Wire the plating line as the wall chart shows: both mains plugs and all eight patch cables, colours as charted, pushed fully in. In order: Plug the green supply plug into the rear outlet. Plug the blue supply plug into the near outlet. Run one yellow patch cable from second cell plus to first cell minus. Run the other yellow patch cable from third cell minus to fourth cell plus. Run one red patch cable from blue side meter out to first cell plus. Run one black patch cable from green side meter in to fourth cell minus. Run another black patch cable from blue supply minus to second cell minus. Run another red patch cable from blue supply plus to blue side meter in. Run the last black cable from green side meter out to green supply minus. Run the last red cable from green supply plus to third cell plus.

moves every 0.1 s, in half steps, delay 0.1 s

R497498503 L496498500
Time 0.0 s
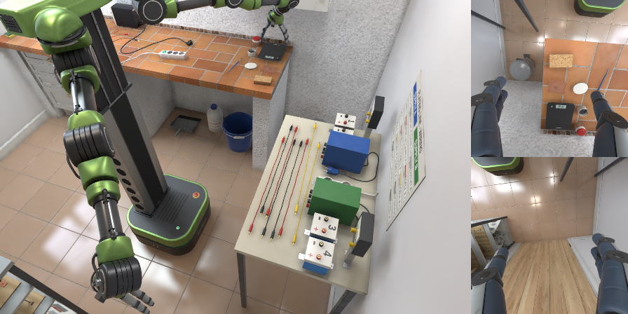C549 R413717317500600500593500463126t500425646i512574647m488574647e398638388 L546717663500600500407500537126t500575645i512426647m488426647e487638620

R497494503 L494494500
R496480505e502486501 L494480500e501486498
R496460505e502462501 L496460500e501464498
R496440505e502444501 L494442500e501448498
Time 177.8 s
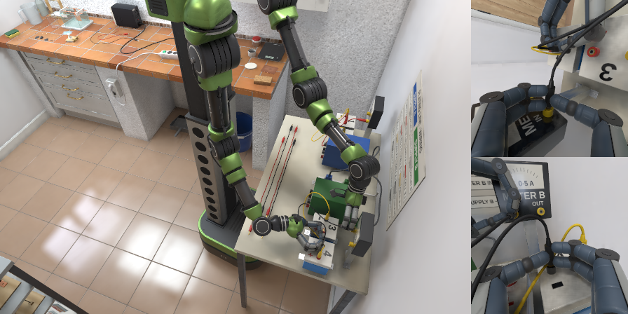C549 R569761375582500442442499418003t500491626i512511630m488511630e479707451 L587749381472561426522579557003t500509625i512489630m488489630e562679487

Rt500499501i500499499m500499499
Rt500492503i500505500m500505500
Rt500491504i500506500m500506500
Rt500490504
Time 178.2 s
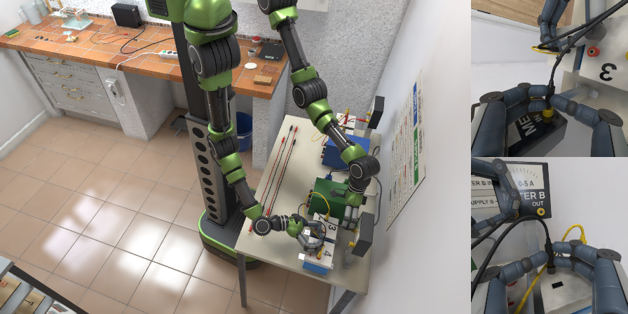C549 R569761375582500442442499418008t500488627i512513630m488513630e479707451 L587749380472561426522579557003t500509625i512489630m488489630e562679487

Rt500495502m500503501 Lt500489493i500513492m500513492
Rt500499500i500501500m500501500
hold
R499498502m500499500
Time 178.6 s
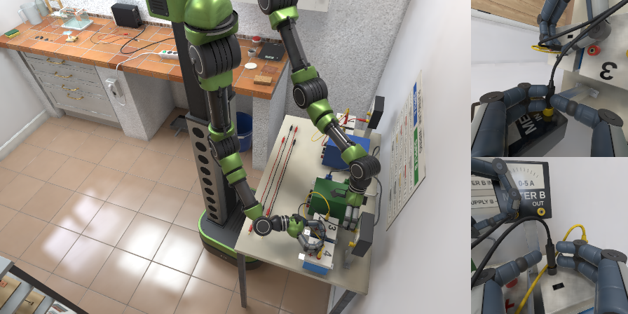C549 R569761375582500442442499418018t500481630i512517630m488517630e479707451 L587749380472561426522579557003t500510625i512489630m488489630e562679487

R501496503t500501500i500499500
R501494503501500498500
R501492503
R501492503503500499500
R501492503
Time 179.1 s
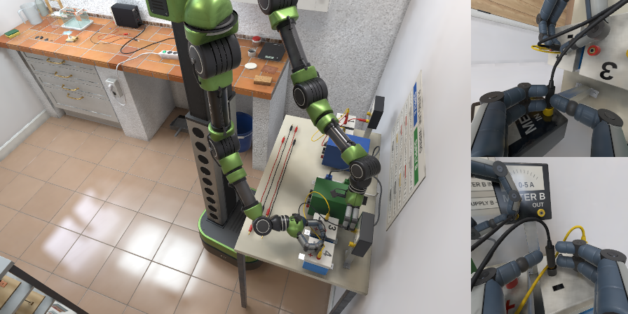C549 R569760375582500442442499418017t500482630i512516630m488516630e479707452 L587749380472561426522579557003t500510625i512489630m488489630e562679487

hold
hold
hold
Rt500504500i500496500m500496500
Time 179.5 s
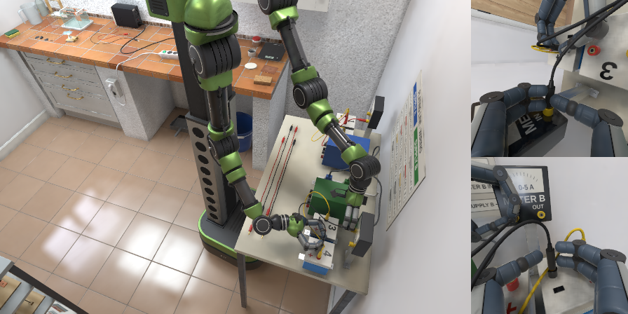C549 R569760375582500442442500418016t500482630i512516630m488516630e478707452 L587749380472561426522579557003t500510625i512489630m488489630e562679487

Rt500505500i500495500m500495500
Rt500505500 Lt500489494
Rt500505500i500495500m500501500
Rt500503500i500501500
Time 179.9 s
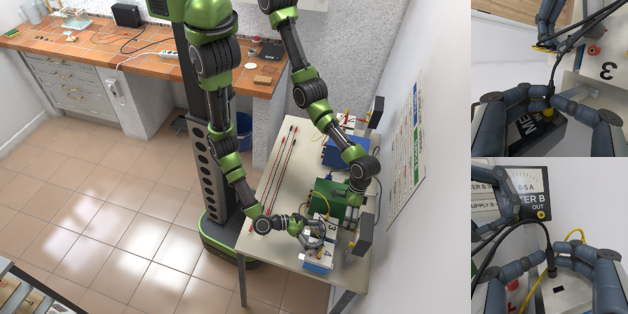C549 R569760375582500442442500418008t500487630i512512631m488514631e478707452 L587749380472561426522579557003t500510625i512489630m488489630e562679487

Rt500507496i500495497m500494497
Rt500513491i500490494m500488494
Rt500513490i500488494m500487494
Rt500511492i500490495
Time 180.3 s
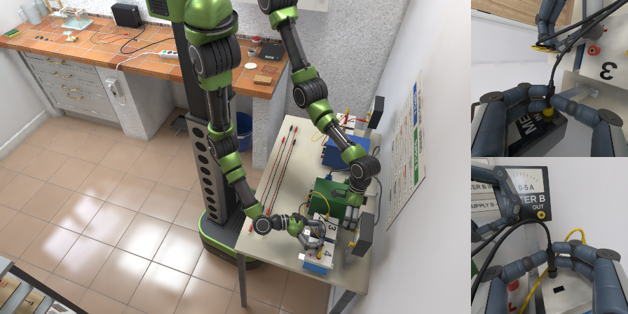C549 R569760375582500442442500418005t500490628i512512630m488513630e478707452 L587749380472561426522579557003t500510625i512489630m488489630e562679487

Rt500512491i500489494m500488494
Rt500513490i500488493m500487493
Rt500514489i500487492m500486492
hold
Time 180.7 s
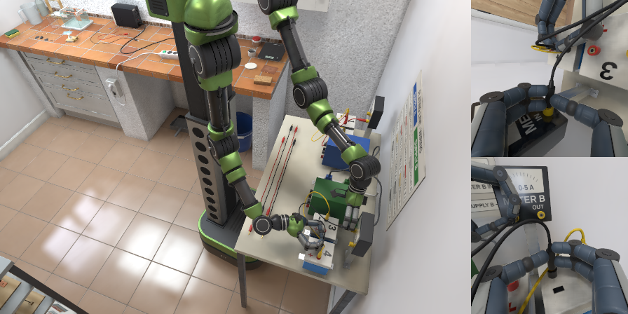C549 R569760375582500442442500418004t500491627i512511630m488513630e478707452 L587749380472561426522579557003t500510625i512489630m488489630e562679487

Rt500514490
Ri500487493
hold
R501502503
R501504503
R501510503 L510498497
R501514503
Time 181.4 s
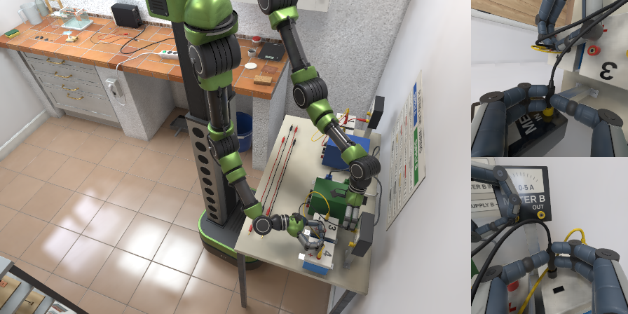C549 R569760375582500442442500418003t500491627i512511630m488513630e478707452 L587749380472561426522579557003t500510626i512489630m488489630e562679487

R501520503 L512498498t500490495i500514491
R501524503 L512498496
R501526503
R501526503
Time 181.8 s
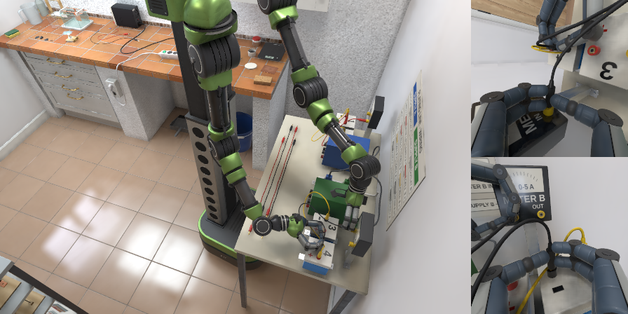C549 R569760375582499442442499418003t500491627i512512630m488512630e479707450 L587749380472561426522579557003t500510626i512490630m488490630e563678486

hold
hold
hold
L510500497
L504500500
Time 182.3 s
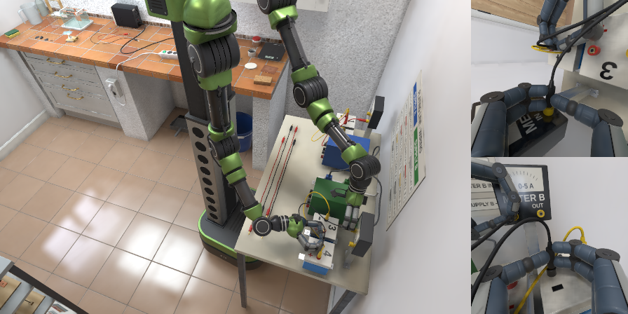C549 R569761375582499442442499418003t500492626i512512631m488512630e480707450 L587749380472561426522579557003t500510626i512490630m488490630e563678486

L502500501
L499500502t500492496i500510493m500510493
Lt500497499i500504498m500504498
L499500502t500501500i500499500m500499500
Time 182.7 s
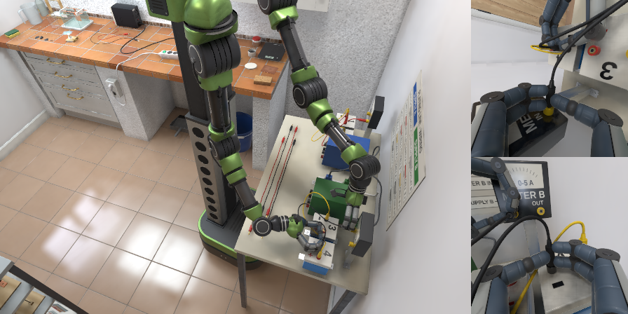C549 R569762375582500442442500418003t500492626i512512631m488512630e479707450 L587749381473561426522579557003t500510626i512490630m488490630e562679487

Lt500502500i500498500m500498500
Lt500504500i500496500m500496500
hold
Li500497500m500497500
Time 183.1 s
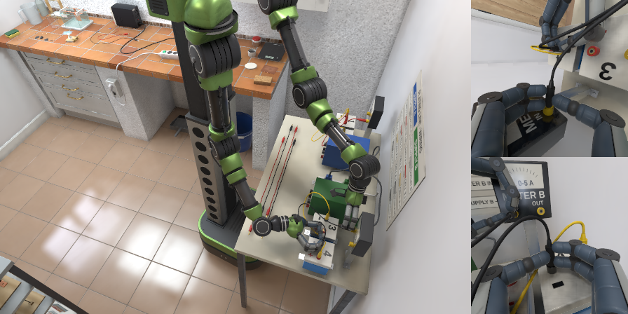C549 R569762375582500442442500418003t500492626i512512631m488512630e480707450 L587749381472561426522579557009t500513626i512487630m488487630e562680487

Lt500502502i500497500m500497500
Lt500502502
L500500500t500503502
L498500499
L496500500t500502501
L495502502
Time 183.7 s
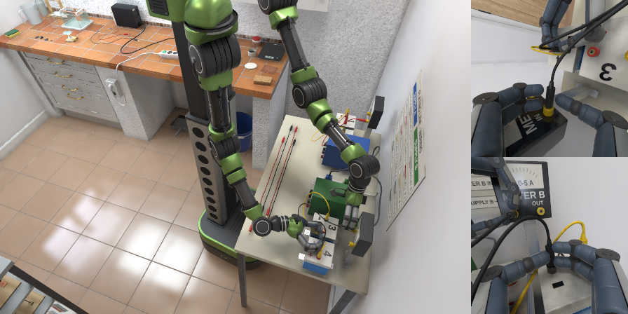C549 R569762375582500442442500418003t500492626i512512631m488512630e479707450 L586749381472561426522579557016t500517629i512484630m488484631e562680487

L495502502
L497502503
hold
hold
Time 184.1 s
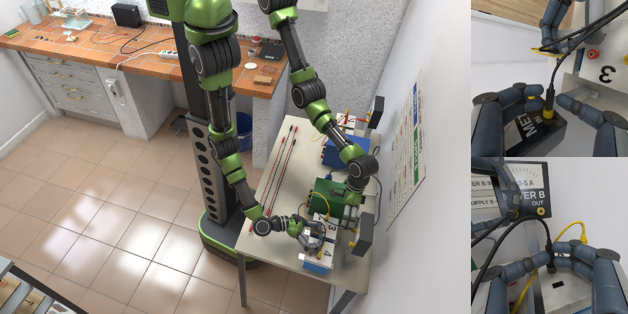C549 R569762375582500442442500418003t500492626i512512631m488512630e479707450 L586749381472561426522579557017t500517629i512484630m488484631e561681488

hold
Lt500496500i500504500m500504500
Li500505500m500505500
Lt500496500m500505500
Lt500496500i500505500m500505500
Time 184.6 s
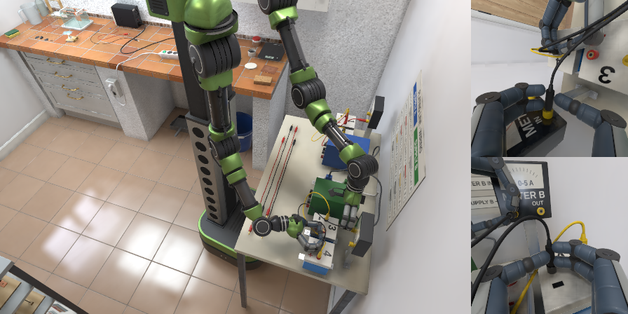C549 R569762375582500442442500418003t500492626i512512631m488512630e479707450 L585749381472561426522579557011t500514629i512487630m488487631e561681488

Lt500496500i500505500m500505500
Lt500501500i500505500m500500499
Lt500494496i500504497m500505497
Lt500488491i500508494m500509494
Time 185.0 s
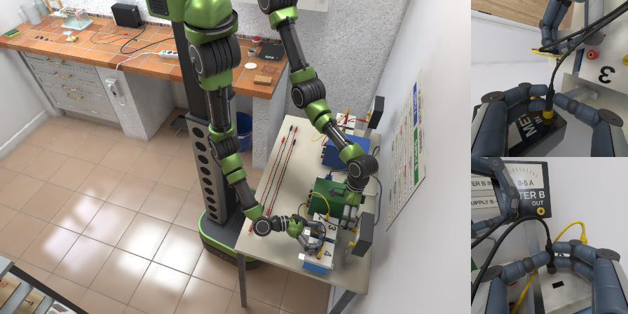C549 R569762375582500442442500418003t500492626i512512631m488512630e480707450 L585749381472561426522579557007t500513630i512490631m488489631e561681488

Lt500483487i500512491m500513492
Lt500485489
Lt500487491i500513491m500514492
Lt500488493
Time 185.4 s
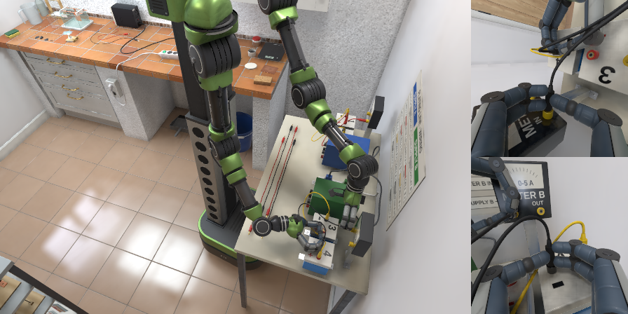C549 R569762375582500442442500418003t500492626i512512631m488512630e479707450 L585749381472561426522579557003t500509626i512490630m488489630e561681488

Li500514491
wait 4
L503502499
hold
L503502497
Lt500488494i500514490m500514491
hold
L504502500
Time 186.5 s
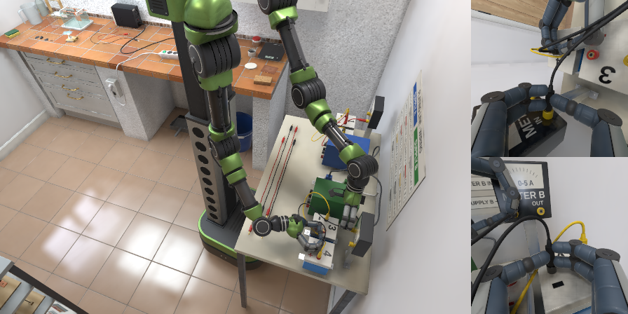C549 R569762375582500442442500418003t500492626i512512631m488512630e480707450 L585749381472561426522579557003t500509626i512490631m488489630e561681488

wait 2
L505502498
L507502499
L510502496
L513504495t500489495i500515489
L518504492499500502500
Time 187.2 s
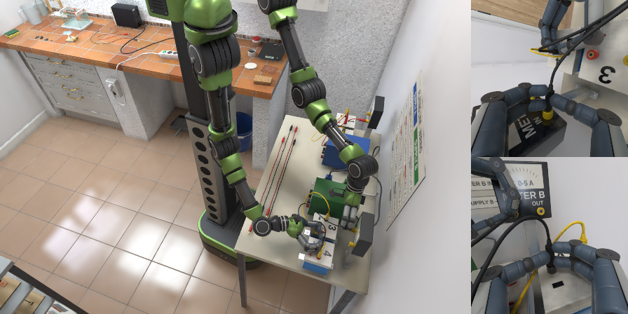C549 R569762375582500442442500418003t500492626i512512631m488512630e480707450 L585749381472561426522579557003t500509627i512490631m488489630e561680488

L521502491
L523502492
L523504492t500487491i500513492m500513492
hold
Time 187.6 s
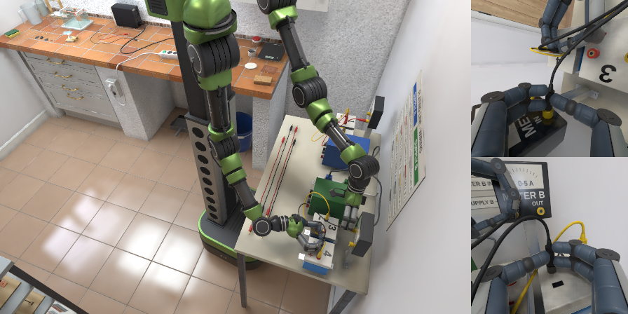C549 R569762375582500442442500418003t500492626i512512631m488512630e480707450 L586749381472561426522579557003t500509627i512490631m488489630e562679486

hold
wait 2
R503508499 L518502494
R503502499 L512502496
R504496500 L508502497
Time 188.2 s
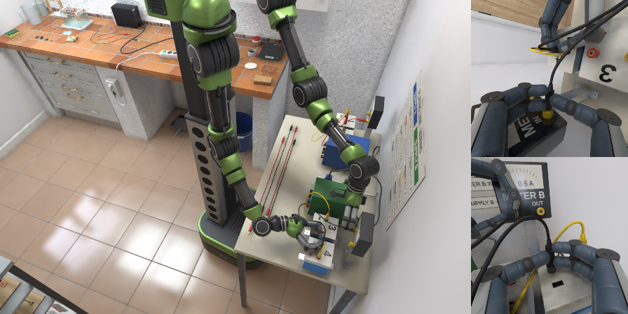C549 R568762375582500442442500418003t500492626i512512631m488512630e480707450 L586749381472561426522579557003t500509626i512489631m488489630e563678486

R504492500t500512492 L505502498t500490494i500510494m500511495
R504492500t500508495i500490494m500491494 L504502500t500497498i500504498m500504498
R504492500t500498500i500498498m500498498 Lt500501500i500499500m500499500
Rt500491503i500504500m500504500 Lt500502500i500498500m500498500
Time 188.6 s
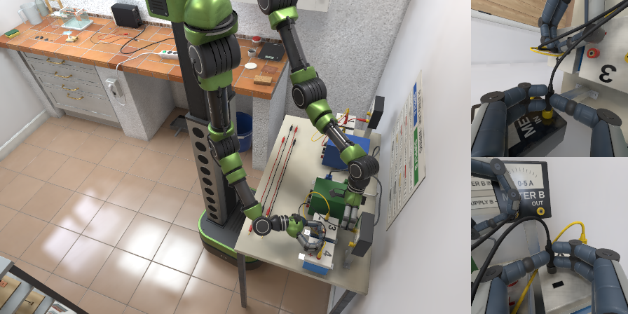C549 R569761375582501442442500418003t500492626i512512631m488512630e479707451 L586749381472561426522579557003t500509626i512489631m488489630e562680487

Rt500490504i500505500m500505501 Lt500504500i500497500m500497500
Rt500490504i500505500m500505501 Lt500504501i500497500m500497500
Rt500493503
Rt500495502i500501500m500501500
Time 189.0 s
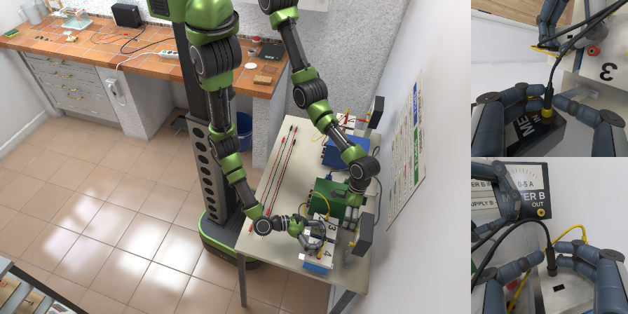C549 R569761375582501442442500418017t500482629i512516630m488517631e479707452 L587750380472561426521579557011t500513626i512485631m488485631e562680487

R496496505
R492498508m500499500 L501492509
R484498513t500499500 L503488514i500499500
R468492526t500501500 L508482523t500502501
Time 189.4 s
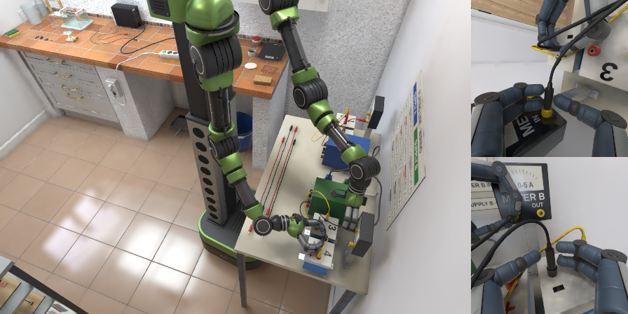C549 R569761375582500442442500418020t500479631i512517630m488517631e479707452 L587749380472561426521579557013t500514627i512484631m488484631e562680487

R452484539 L508480527t500503502
R435468547498498499500t500502499 L506480528502498501500
R426452548496494498500 L502480527504496502500i500501500
R426436537491486501500t500504498i500498500m500498499 L497478538507490503500i500501499
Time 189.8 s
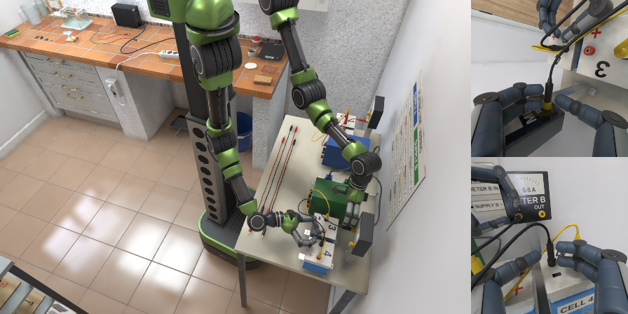C549 R563759380582501443443500418019t500480630i512517630m488517631e475707459 L588747383472561426521579557015t500516628i512484631m488484631e561683491

R429426521486476503500t500501499i500500501m500499500 L494474552511484505500t500500501
R431428504483468510500t500503498i500499499m500498499 L489472573515478506500
R428436496480466518500t500501500i500499500m500500501 L485472589517474507500
R424452490476468527500i500499500 L482478603516470509500
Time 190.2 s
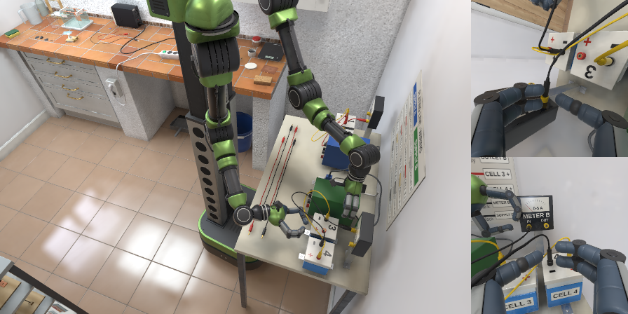C549 R551748384587499452452494413016t500483629i512516631m488515630e475705468 L587743391476564427515576563015t500517629i512485630m488484631e559689497

R420468489476472533500t500500501m500501500 L475488613515470511500
R420484489474476537500 L473498619513470510500
R423496488473480539500 L471508622513472510500
R431506489471484540500 L471516624513472510500
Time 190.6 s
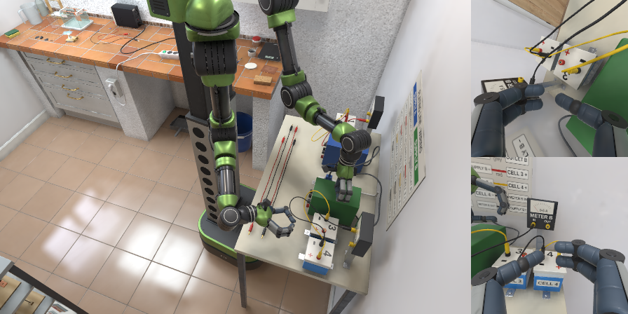C549 R539742382594508466469476408015t500483629i512515631m488516631e479706467 L584741407485570430501571570015t500517630i512485630m488484631e553697510

R439514490470486542500 L471524624513472512500
R448524494472486542500 L471530622513470512500
R456530497474484543500 L472534620513470510500
R465538505475482544500 L471536618513470510500
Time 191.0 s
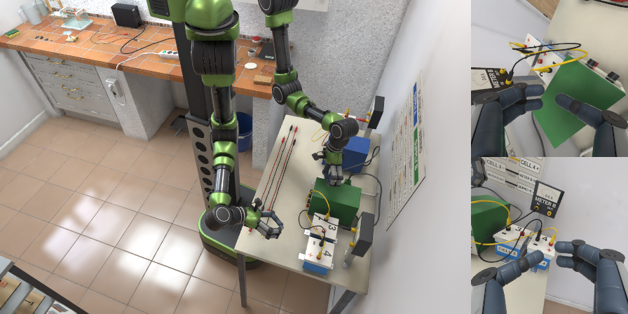C549 R528745381593526472486455412015t500483629i512515631m488516630e481706465 L580745429493574433483565574015t500516630i512485630m488484631e543705529

R472544510479480545500 L472540616516470509500
R478548517482478544500 L470542615518468509500
R483552521485478546500 L469544613518468508500
R487554527488476545500 L466546609518468508500
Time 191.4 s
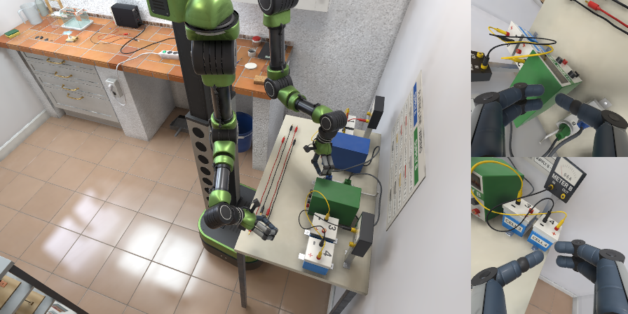C549 R524753382587544478508444418015t500483629i512515631m488516630e480706466 L575751447500580439467557575015t500516630i512485630m488484631e536707543

R490554530490476546500 L462548608520470508500
R489552532490474546500 L460548609520470508500
R489550532490474546500 L457550610520468508500
R490546530491474544500 L456550612520468510500
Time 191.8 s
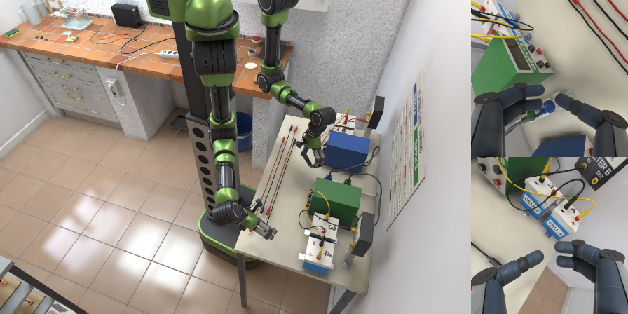C549 R522761386578561485529443423015t500483629i512515631m488516630e478706467 L570758462505585447454549574015t500516630i512485630m488484631e530707551

R492544531491474544500 L457552614521468511500
R492542531491472544500 L460552618521466511500
R492540531491472544500 L466552620521466511500
R492538529491470542500 L474550621522464509500
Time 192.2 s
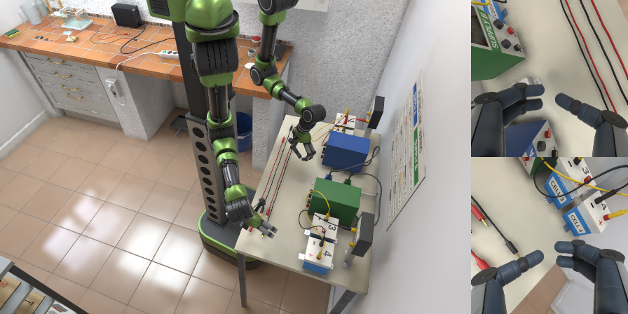C549 R521769391563577491553449432015t500483629i512515631m488516630e475706467 L564767480509591459439538569015t500516630i512485630m488484631e523705563

R492536531491470542500 L485548621522464509500
R492536531491470542500 L493546622525462508500
R491536533493472543500 L502546622525462508500
R491536533493472544500 L508542622526460506500
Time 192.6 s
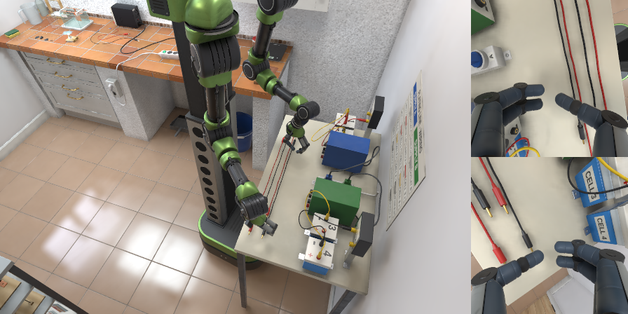C549 R519776397542591496576463446015t500483629i512515631m488516630e472706466 L561775502511596473422525558015t500516630i512485630m488484631e512702570

R491534533493472543500 L512540619527462507500
R492534529492474540500 L512536609526464506500
R492532525494478536500 L511534595523470507500
R498530516497486529500 L509530567519478506500
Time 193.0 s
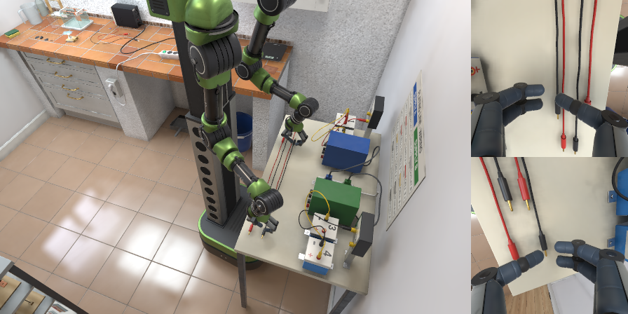C549 R517781401522597497588479458015t500483629i512515631m488516630e470706463 L562781519511599487412515545015t500516630i512485630m488484631e505701568

R501524509499492519500 L510526539513486505500
R503518503500496511500 L508520518
R501512503 L503514508505496504500
R500508500 L501508503
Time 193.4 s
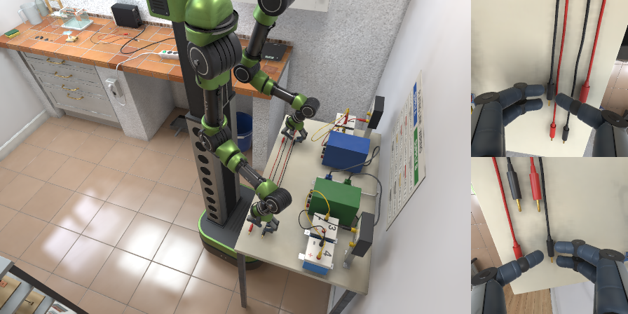C549 R516786403510599497593490464015t500483629i512515631m488516630e471706460 L564786527508600496408509537015t500516630i512485630m488484631e504701563

hold
hold
hold
hold
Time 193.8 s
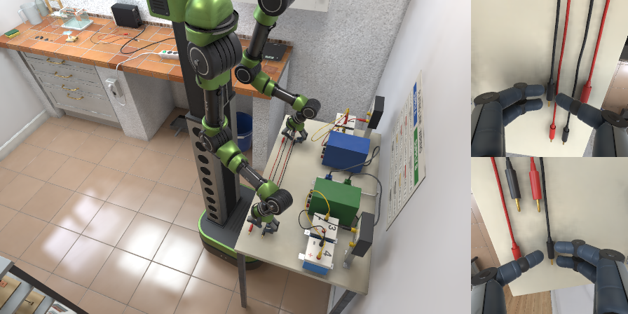C549 R516787403509600497593491465015t500483629i512515631m488516630e471706459 L564787527507600497407508536015t500516630i512485630m488484631e505702563

hold
hold
R500500500 L497498501
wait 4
R501506498502500505500 L499506502501500503500
R502514496504500510500 L499514502502500505500
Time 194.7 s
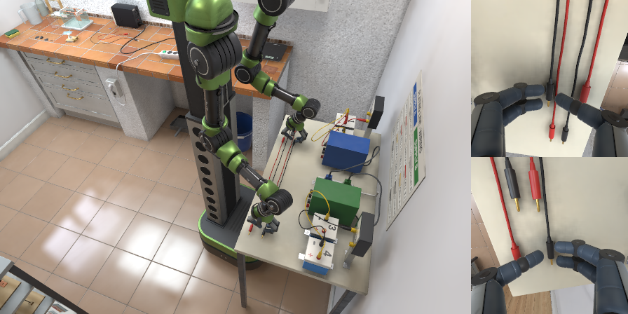C549 R517787403509600497593491465015t500483629i512515631m488516630e471706459 L564787528507600497407507536015t500516630i512485630m488484631e505702563

R502522494505498515500 L504524500504498510500
R502526494505498515500 L507528499504498510500
R502522496 L512524496504498510500
R501518498501500507500 L513518495
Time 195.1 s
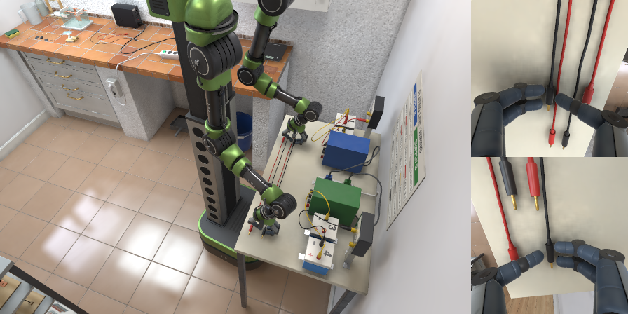C549 R517791402501600499594499465015t500483629i512515631m488516630e476707454 L565791527501600500407501536015t500517630i512485630m488484631e510703560

R498514499 L515514495
R497512501 L510512496
R497510501 L507510499
R499508502 L507512499
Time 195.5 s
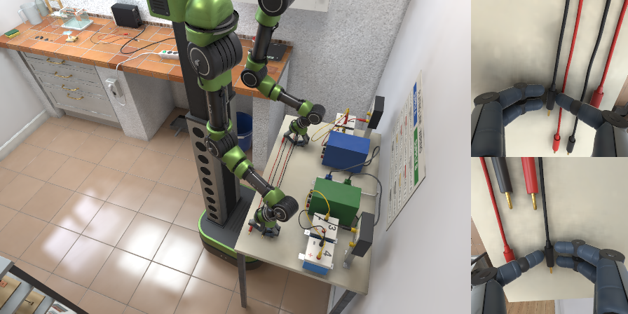C549 R517793402499600500594501465015t500484629i512515631m488516630e477707453 L566792527500600500406499535016t500517629i512485630m488484631e512704558

R500508500t500499501
Lt500500501
Rt500502502i500496500m500496500 Lt500501501i500504500m500504500
Rt500503501i500495500m500495500 Li500505500m500505500
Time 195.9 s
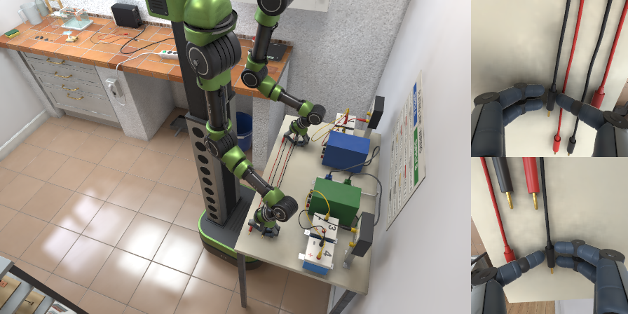C549 R517793402499600500594500465014t500485628i512515630m488516630e477707453 L566793527499600500406499535016t500517628i512485630m488484631e513704558

Lt500501501m500505500
Rt500498501i500498500m500495500 Lt500501501i500505500m500505500
Rt500503499i500497499m500497499 Lt500502501i500505500m500505500
Rt500508496i500494497m500494497 Li500505500m500505500
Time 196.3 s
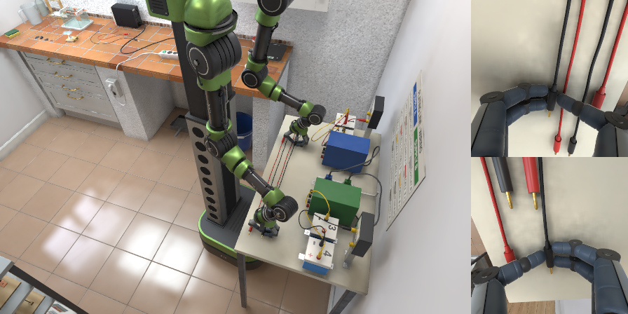C549 R517793402499600500594500465008t500486628i512512630m488512631e477707453 L567793527499600500406499535012t500519628i512490630m488490631e513705557

Rt500512493i500491495m500492495 L502508501t500502502i500505500m500505500
Lt500502502i500505500m500505500
Rt500511494m500492496 Li500501500m500501500
Lt500496499i500503498m500503498
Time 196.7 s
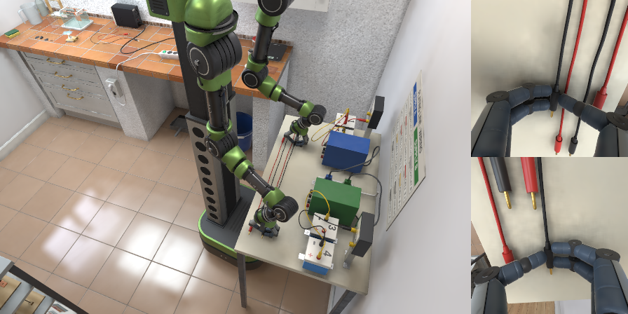C549 R517793402499600500594500465006t500488627i512511629m488511629e477707453 L567793526499600500406499535009t500520628i512495631m488494631e514705557

Lt500490496i500506495m500507495
Lt500487494i500509494m500509494
hold
hold
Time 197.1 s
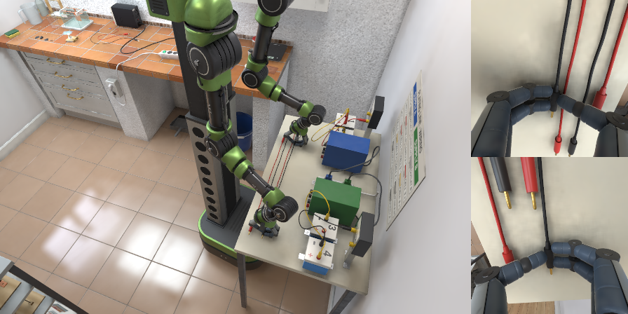C549 R517793402500600499594500465005t500488627i512511629m488511629e477707453 L567793527499600500406499535006t500518626i512496629m488495630e513705557

hold
Lt500490496i500506496m500506496
Lt500494499i500499498m500499498
Lt500498503i500491501m500491501
Lt500500503i500489501m500489501
Lt500500503i500489501m500490501
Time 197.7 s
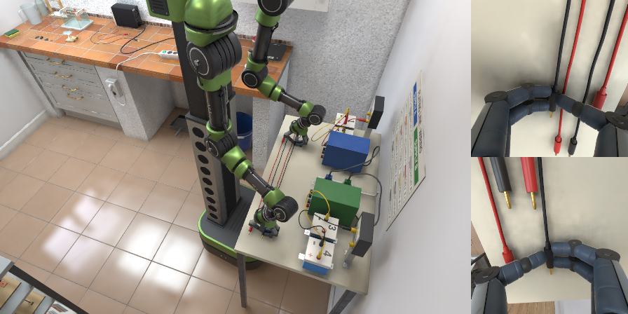C549 R517793402500600499594500465005t500488627i512511629m488511629e477707453 L567793527499600500406499535008t500517626i512493629m488492629e513705557

Lt500501504i500493501
L500506500499500497500i500497501m500498501
L497502501
L490496504498500495500t500501503i500501500
